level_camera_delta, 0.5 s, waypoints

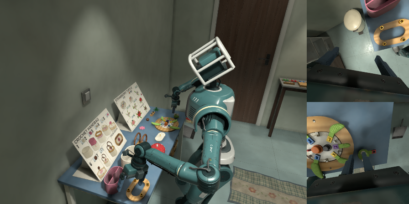R 194 918 1676, -3 98 17, 21 -16 96, 26. L -97 814 742, -29 95 -10, 76 30 58, 110. Base. Camera 1003, 1 45 90, 100 -2 0

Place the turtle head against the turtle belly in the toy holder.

R515496509505565514500 L500500500
